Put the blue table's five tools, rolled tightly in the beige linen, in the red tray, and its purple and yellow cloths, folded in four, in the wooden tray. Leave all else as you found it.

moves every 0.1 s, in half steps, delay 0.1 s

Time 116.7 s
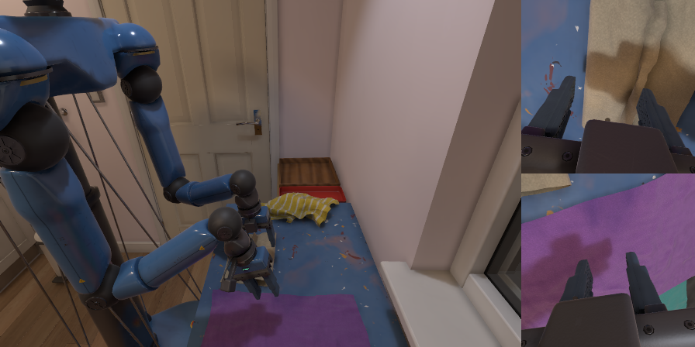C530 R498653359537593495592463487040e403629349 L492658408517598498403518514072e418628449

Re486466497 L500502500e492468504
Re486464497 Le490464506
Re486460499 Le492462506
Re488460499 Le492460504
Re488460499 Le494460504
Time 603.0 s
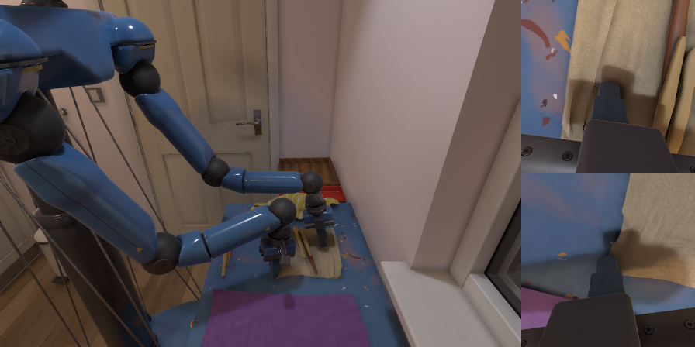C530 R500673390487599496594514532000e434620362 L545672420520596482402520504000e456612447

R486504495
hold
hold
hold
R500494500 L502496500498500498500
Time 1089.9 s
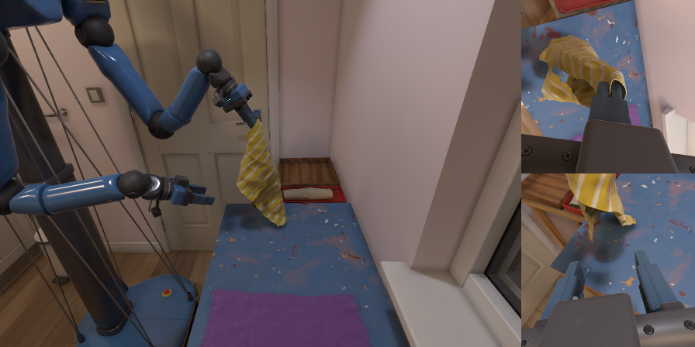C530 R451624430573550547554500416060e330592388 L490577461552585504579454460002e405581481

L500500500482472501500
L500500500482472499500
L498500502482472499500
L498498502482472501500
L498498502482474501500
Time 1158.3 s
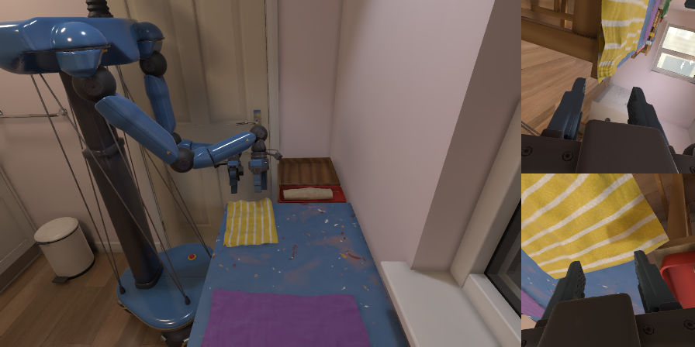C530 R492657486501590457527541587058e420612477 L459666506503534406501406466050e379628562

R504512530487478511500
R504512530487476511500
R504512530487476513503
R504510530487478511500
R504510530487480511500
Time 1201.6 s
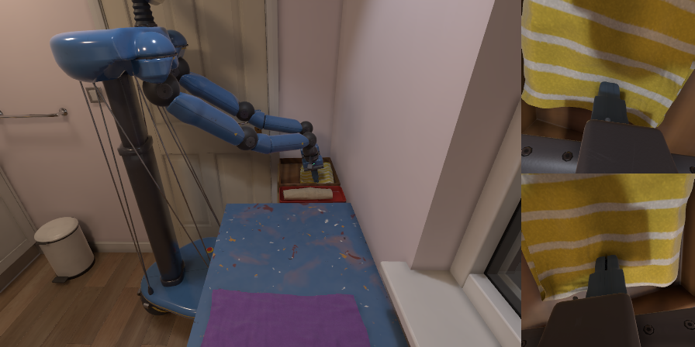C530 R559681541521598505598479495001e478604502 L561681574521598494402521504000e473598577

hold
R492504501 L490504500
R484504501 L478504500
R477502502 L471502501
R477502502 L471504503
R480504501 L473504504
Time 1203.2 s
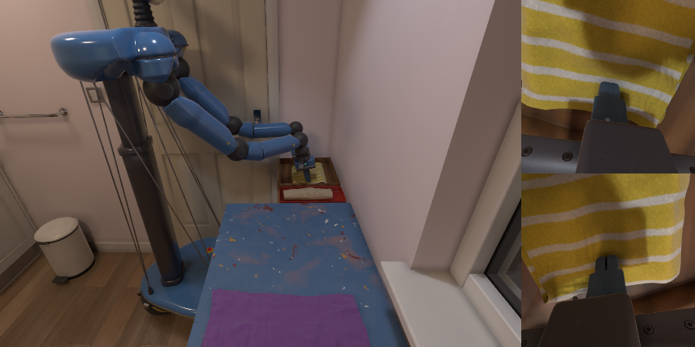C530 R550681541521598505598479495000e468614499 L548681575521598494402521504000e457616577

R498496500 L498496500
R500494500 L500492500
R500490502500500502508 L500488500500500500508
R496484501 L498484502500500502500
R492480501499500504513 L494482501501500506513
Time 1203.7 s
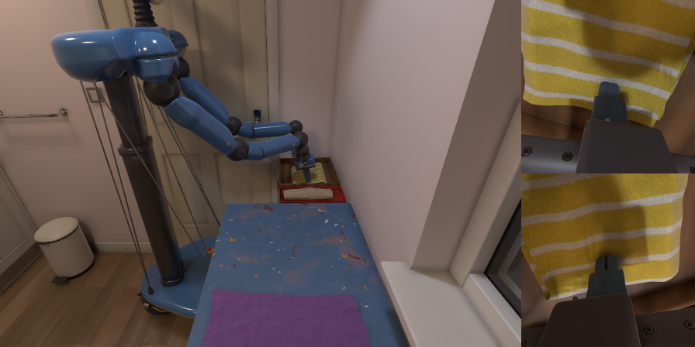C530 R549678542520598505598480496001e468615499 L548678575519598494402520504000e456616577

R484478499499500506500 L489478502501500506500
R480476501501500506519 L485476504501500506514
R476480500501500506500 L483480505499500506500
R476486500501500506505 L483486505499500506504
R475494502499500506500 L479494505501500506500
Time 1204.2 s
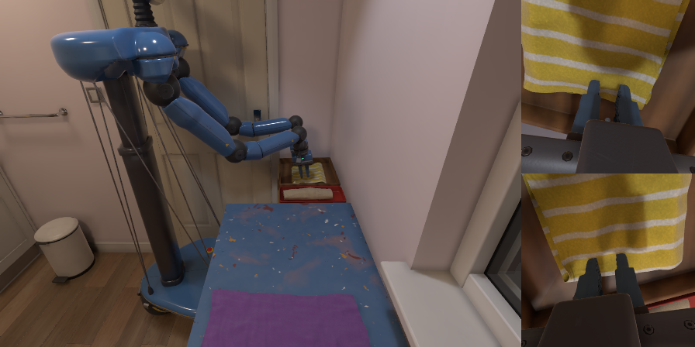C530 R543673542515599505599486495025e466616498 L544673576514599494401514504024e456617578

R473500504499500506504 L477500504501500506505
R469502503501500506500 L475502504501500506500
R465504502501500506505 L473502504499500506504
R467502501499500506500 L473504504499500506500
R469504501499500506504 L473504504501500504505
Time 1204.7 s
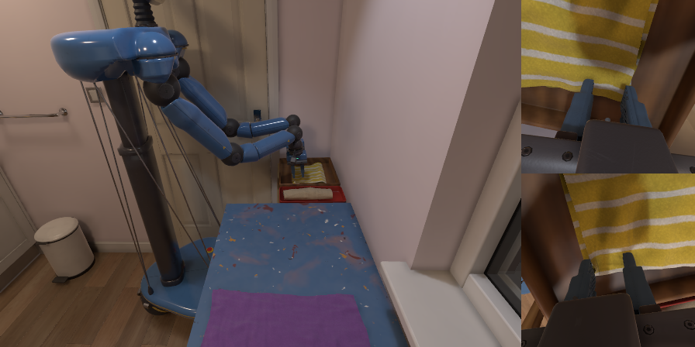C530 R535674542509599505600491496034e462619498 L537674577508599494400509504033e452619578

R477506502501500506500 L479504503501500504500
R484506501501500506500 L488506500501500506500
R492508501 L494510501
R496512499 L498512500
R498516500 L498516500
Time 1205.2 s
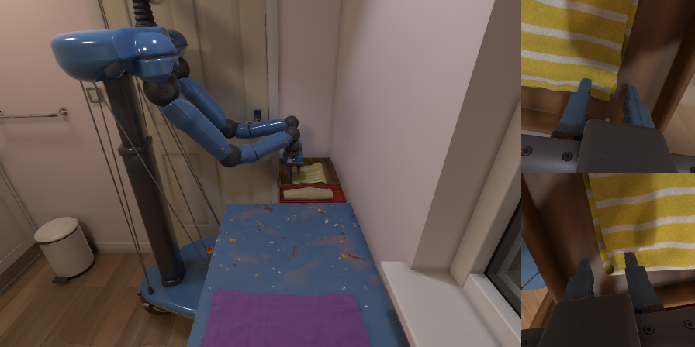C530 R531676543505600505600495495038e460620497 L534676577505600495400505504038e451620578

R498518500 L500518500
R500510500 L500512500
hold
hold
hold
R500502500 L500502500
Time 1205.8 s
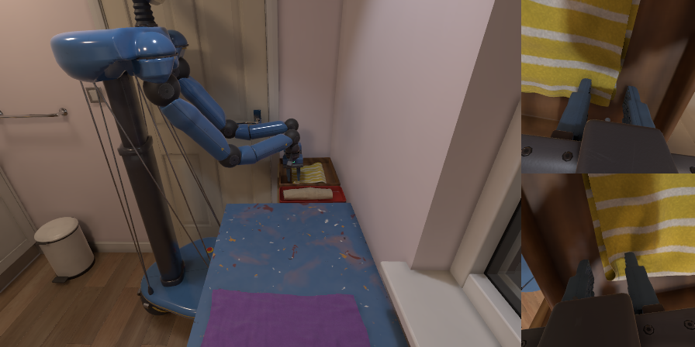C530 R531679543505600505600495495038e460620497 L534679577505600495400505504038e451620578

R502506498498500500500 L500506500502500500500
R502508498496500499500 L500506498504500501500
R502508500496500499500 L500506498504500499500
R504506501496500499500 L500506498
R504506501 L500506498502500500500
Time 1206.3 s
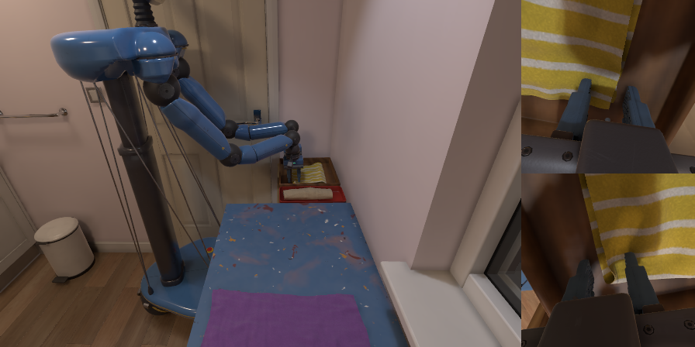C530 R532681542505600502600495496038e461619498 L534681577505600497400505504038e451620577

R502506500498500502500 L500506498504500501500
R502506498496500501500 L500506498
L500504500502500498500
hold
hold
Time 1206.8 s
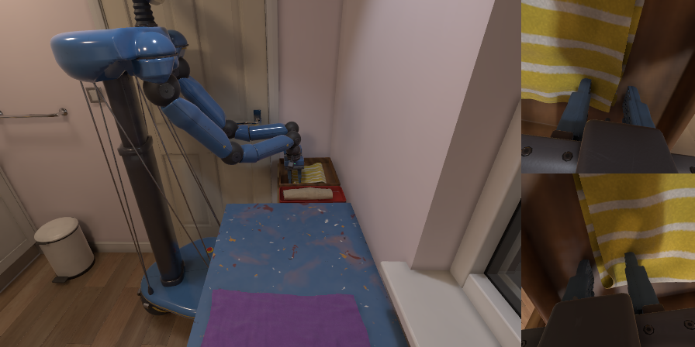C530 R532682542505600500600495496038e463618499 L534682577506600500400506504038e451620576

R500502500 L500502500
R500504500 L500504500
hold
hold
R500504500500500502500 L500506500499500504500
R500504500501500506500 L500506500501500506500
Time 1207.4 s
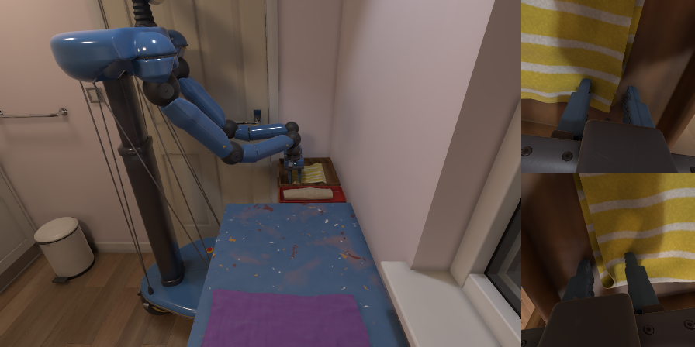C530 R532682542504600500600496496038e463618499 L534682577504600500400504504038e452620576

hold
R500504500500500502496 L500504500500500502495
hold
R500504500500500500494 L502506500500500500494
R502504500500500500494 L502506500500500500495
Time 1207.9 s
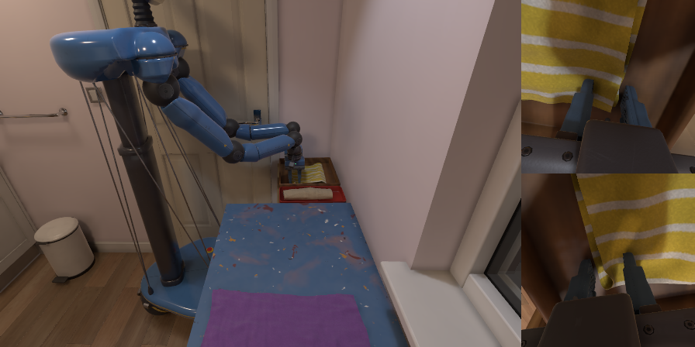C530 R533682542503600500600497496028e464617500 L535682577503600500400503504028e453619576

R504504499500500500494 L502504500
R504504499500500500494 L504504501498500500494
R506504499500500500494 L506504499
R506504499500500498496 L504504499500500500495
R506504499498500498494 L504504499
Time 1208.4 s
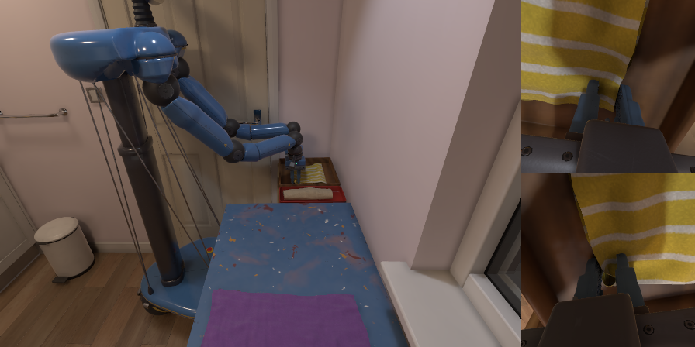C530 R534682542504600500600496496019e464617500 L536682577504600500400504504018e453618576

R506504499 L506504501500500498495
R506504499500500498495 L506504501
R506502499 L506504501498500498496
R504502499500500498497 L506504501
R506504499499500496500 L506506501501500496497
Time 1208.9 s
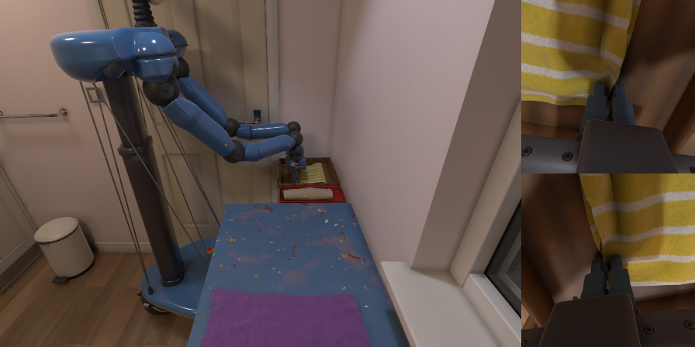C530 R535682542506600500600494496003e465617500 L537681577507600499400507504006e454618577

R506504499499500494497 L506504501501500494500
R507502497499500494500 L504506501501500494497
R507502497499500494500 L506506501499500494500
R506502499499500494504 L504508501499500494500
R504502499499500494500
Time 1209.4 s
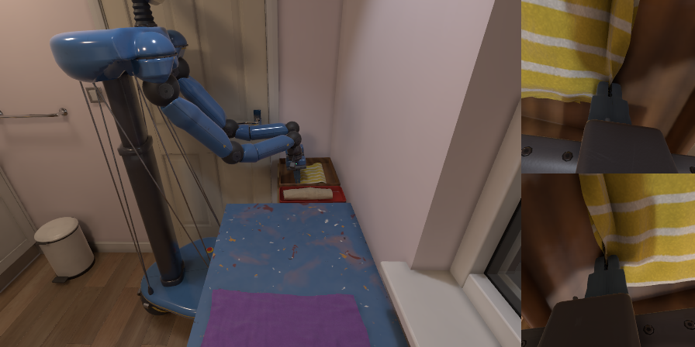C530 R536682542512599500599488496002e463618499 L538681577513599499401513504002e451620576

hold
L502508502500498500504
hold
L500506502502500500500
hold
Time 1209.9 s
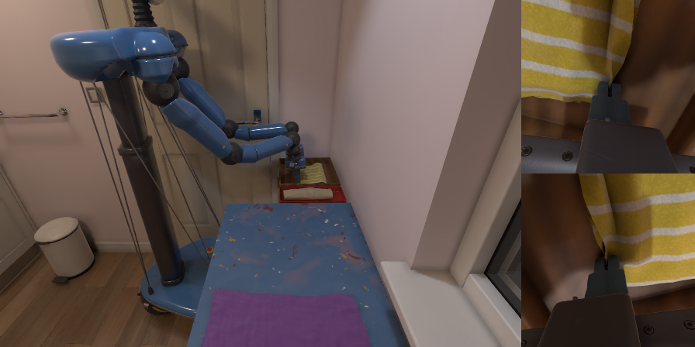C530 R537682542513599500599487496002e462619499 L539681576513599499401513504002e451620576

L500508502
L500508502500500500500
hold
hold
R502494498 L500500502
R504486499498500498500 L502492502500500498500
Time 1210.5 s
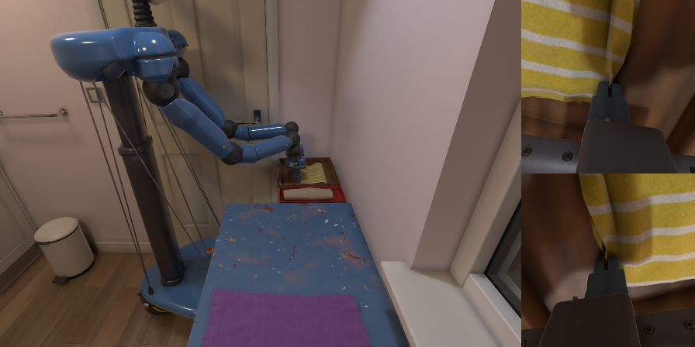C530 R537681542513599500599487496002e462619499 L539681576514599499401514504002e451620576

R505482497499500496500 L504484503501500496500
R504478499499500496500 L504478503501500496500
R504476499501500496500 L504474501501500496500
R506474499501500496500 L506474499501500496500
R510472500499500494500 L508472499501500494500
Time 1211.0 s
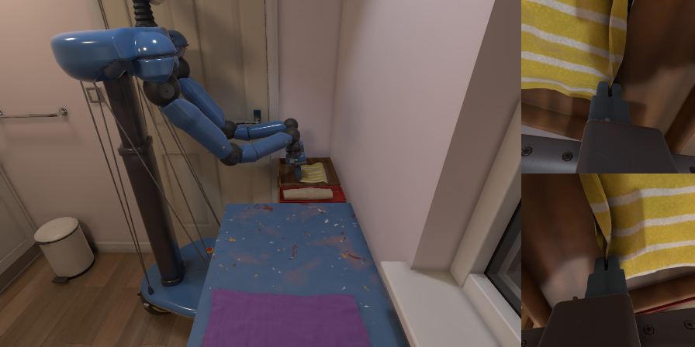C530 R538675542517599500598483496002e461619499 L540675577517599499402517504002e450621576

R514468500498500489500 L514468500500500490500
R518464499500500488500 L516466501500500488500
R518464499500500488500 L520464499500500488500
R523464498498500488500 L523462498500500488500
R525464498498500488500 L524464500500500488500
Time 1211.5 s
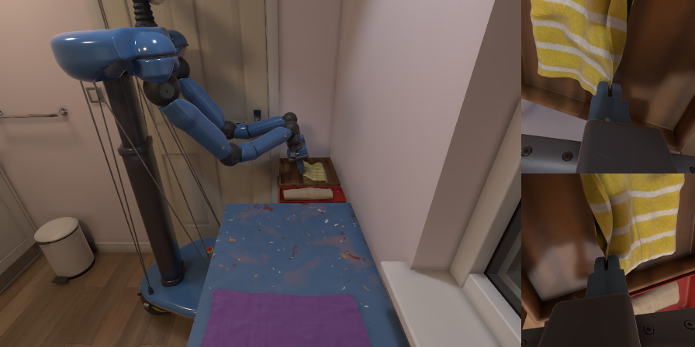C530 R543666542528596499596472496002e461619499 L545666576528596499404528504002e450621576

R527464498500500488500 L526466500498500488500
R529468499500500488500 L529466499498500488500
R533468497500500488500 L533468499500500488500
R535468498500500488500 L535470500500500488500
R535474498498500488500 L535474498500500488500
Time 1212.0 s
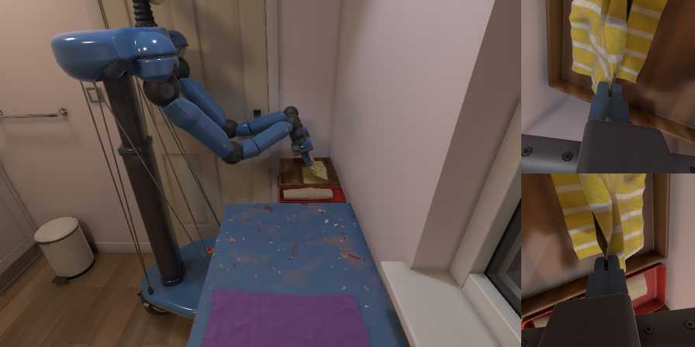C530 R552656541538592499592462496002e464617500 L553657576539592498408539504002e452619577

R537478498498500488500 L537478498500500488500
R539482498500500488500 L539482498500500488500
R539486498500500490500 L541486499500498490500
R539488496499500492500 L543488499499498492500
R541490497499500492500 L543490499500500490500
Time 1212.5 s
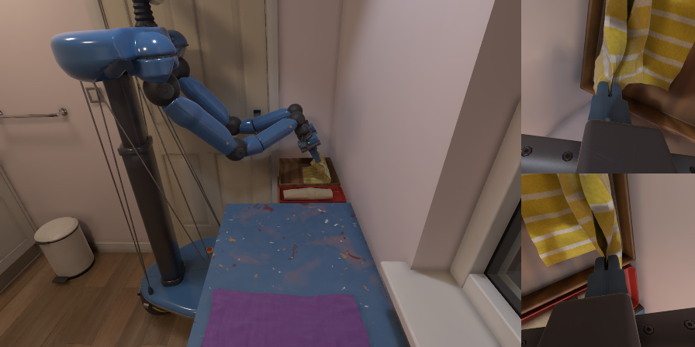C530 R564652541548588498588452496002e468614501 L566652576548588498413548503002e458615576

R541492499500500490500 L541492499500500490500
R537496498500500490500 L538494500500500490500
R535498498499500492500 L536498500499500492500
R533502497499500492500 L535502500501500494500
R533508497 L533508499501500494500
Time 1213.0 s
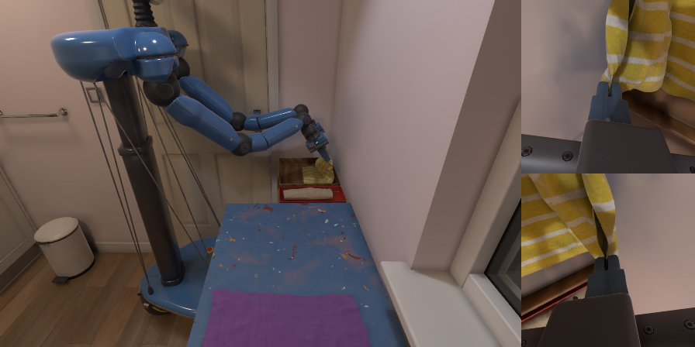C530 R574651541554584498584445497002e473609502 L576651575554584498416554503002e464609576

R531514499501500494500 L531514499499500494500
R522516500501500492500 L524516500499500492500
R514516498499500494500 L514514500
R506514499 L506514499501500496500
R500514500500500498500 L500514500
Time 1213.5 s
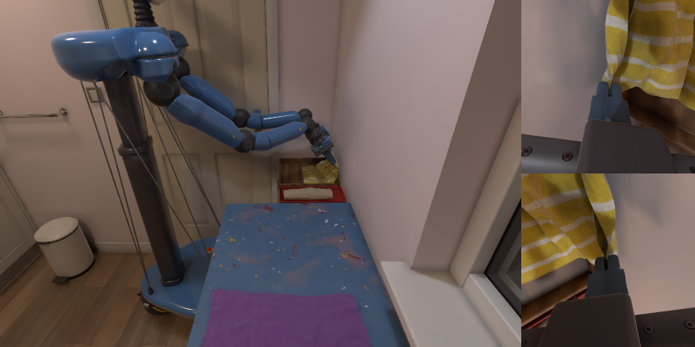C530 R579656540558581498581442497002e475607503 L582656575558581497419558503002e467606576

R496516499 L496516499
R496516499 L496514499
R496510499 L498508500
hold
hold
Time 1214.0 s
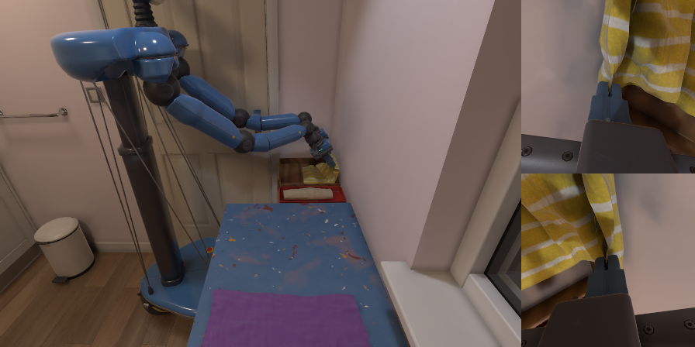C530 R579659540559581498581441497002e475608502 L581659575559581497419559503002e467606576

hold
hold
hold
hold
R504478499 L504480501
R508458499 L508460501
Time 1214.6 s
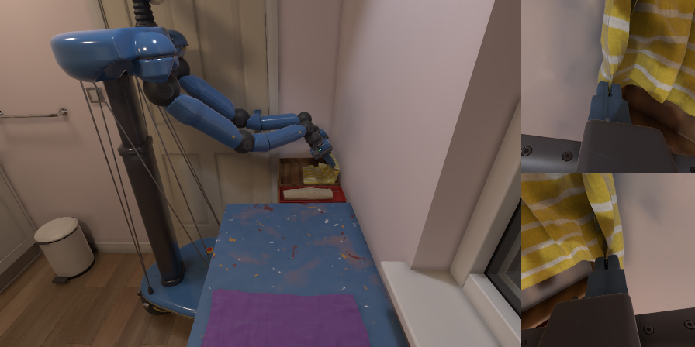C530 R579656540559581498581441497002e475607502 L582656575559581497419559503002e467606576

R508456499 L508456501
R506464499 L506462499
R506470499 L504470499
R504476499 L502476500
R502484498 L502484500
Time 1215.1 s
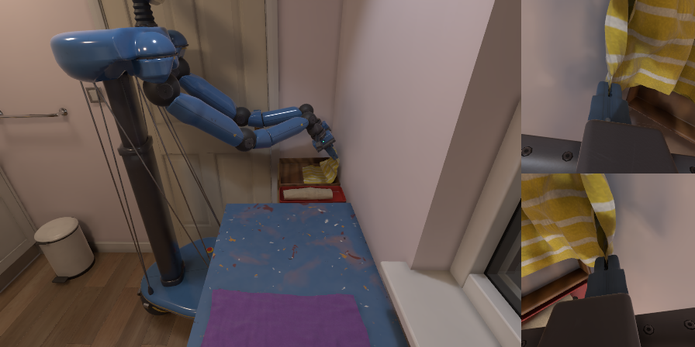C530 R581648540559581498581441497002e477605503 L583647575559581497419559503002e469604576

R502490500 L502490500
R500498500 L498498500
R496506499 L496506501
R492514499 L494514501
R492518501 L492518501
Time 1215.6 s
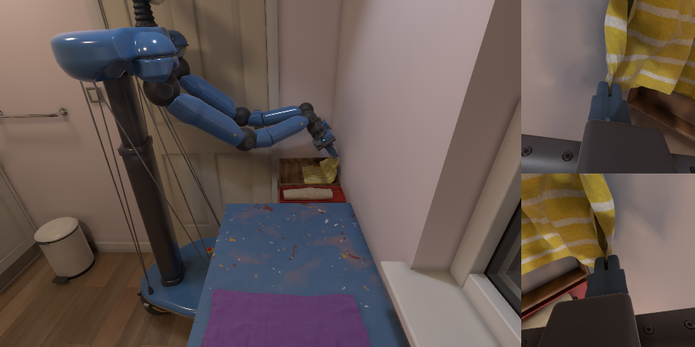C530 R580649540559581498581441497002e476606503 L582649575559581497419559503002e468605576

R490518500 L490520500
R488518500 L490518500
R488516500500500502500 L488516502500500502500
R486514500499500506500 L486514502501500506500
R482512501501500508500 L482512501501500506500
